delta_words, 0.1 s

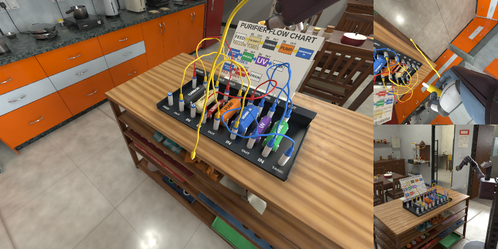R 149 59 286, 22 34 91, -84 54 0, 3, tips 15 28 90, 15 49 92, 5 38 53, -8 36 47, -18 35 43. Base. Head 10 46. Camera 607, 0 72 70, 100 0 0

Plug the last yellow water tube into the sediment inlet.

R right 0 tipaway 0 close 3t502518490i504481486m500500501r500500500l500500500 B524558475
